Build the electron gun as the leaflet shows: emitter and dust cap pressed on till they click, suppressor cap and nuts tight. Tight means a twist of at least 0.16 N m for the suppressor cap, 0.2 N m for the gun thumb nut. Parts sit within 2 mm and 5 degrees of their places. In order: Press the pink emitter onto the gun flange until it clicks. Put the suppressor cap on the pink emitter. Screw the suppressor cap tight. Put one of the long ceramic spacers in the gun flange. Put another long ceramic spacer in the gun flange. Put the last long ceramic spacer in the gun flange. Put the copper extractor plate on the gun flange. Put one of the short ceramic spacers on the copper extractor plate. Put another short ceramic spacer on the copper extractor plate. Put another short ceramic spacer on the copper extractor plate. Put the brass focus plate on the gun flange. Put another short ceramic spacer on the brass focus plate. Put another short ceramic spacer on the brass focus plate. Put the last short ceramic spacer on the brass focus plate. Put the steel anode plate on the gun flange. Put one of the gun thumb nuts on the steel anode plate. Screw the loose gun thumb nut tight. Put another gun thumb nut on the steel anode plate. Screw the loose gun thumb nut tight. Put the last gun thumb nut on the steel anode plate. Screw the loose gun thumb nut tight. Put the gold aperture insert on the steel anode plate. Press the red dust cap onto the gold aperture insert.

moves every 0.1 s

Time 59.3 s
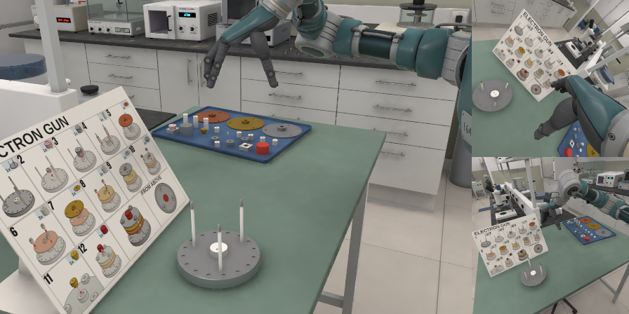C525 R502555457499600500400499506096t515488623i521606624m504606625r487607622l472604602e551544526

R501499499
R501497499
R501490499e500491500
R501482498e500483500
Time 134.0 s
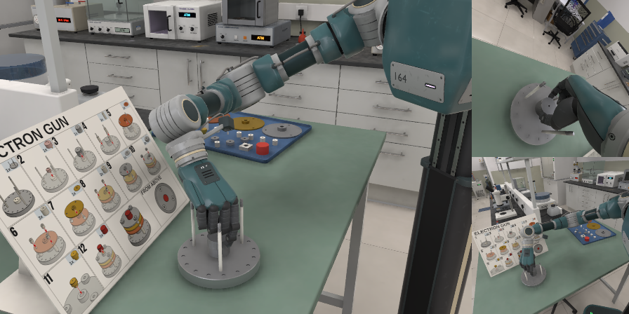C525 R491616422500600500562499421025t518520624i514573625m507545569r490542562l479541556e503574515

Rt494497500i504504500
Rt486500500i512500500
Rt480505500i518495500
R501500500t481509500i518492500
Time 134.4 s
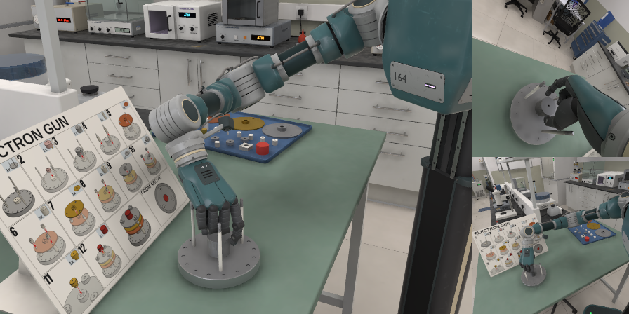C525 R491616422500600500561500421024t502520624i529573625m507545569r490542562l479541556e503574515

Rt491511500i509490499
Rt503515500i498486498
Rt512518499i491482496
Rt516514499i491486496
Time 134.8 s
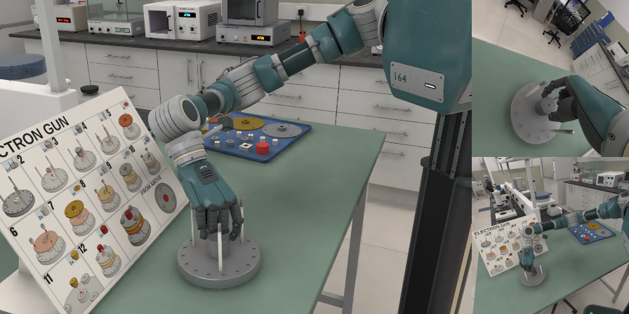C525 R490616422500600500561500421011t497528625i533563625m507545569r490542562l479541556e503574515

Rt516513499
Rt516513499i491487496
Rt516514497i491487495
Rt516515496i491487495
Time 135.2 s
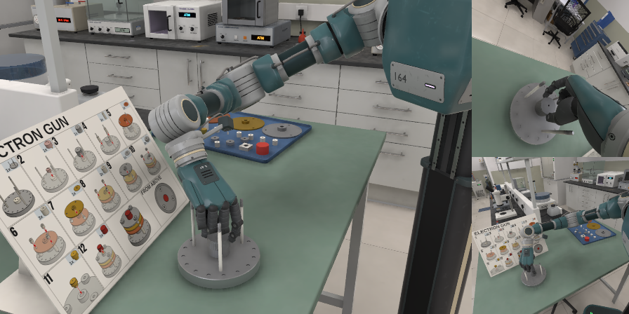C525 R491616422500600500562499421016t503524625i528566626m507545569r490542562l479541556e503574514

Rt516517495i491486494
Rt515518495i491485495
Rt514519495
Rt512520494i495483495
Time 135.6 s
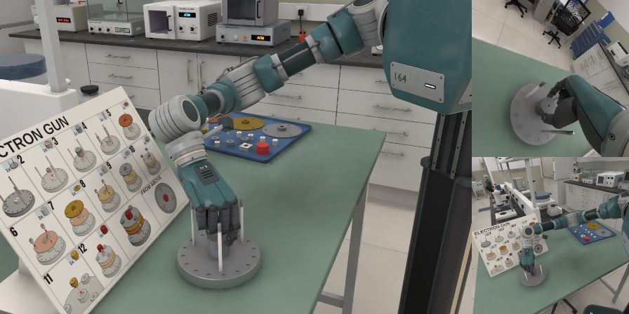C525 R491616422500600499562499421021t514522625i518570626m507545569r490542562l479541556e503574515

Rt505500499i496501500
Rt502498499i497503500
Rt500496500i499505500
Rt497497500i501504500
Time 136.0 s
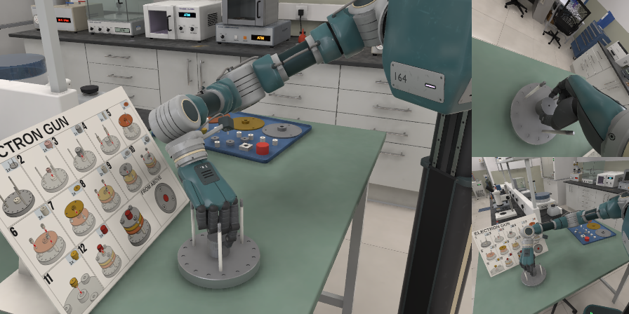C525 R491616422500600500562500421026t517519624i514575625m507545569r490542562l479541556e503574515

Rt490498500i509501500
Rt483503500i517497500
Rt480508500i519492500
Rt487510500i513491500
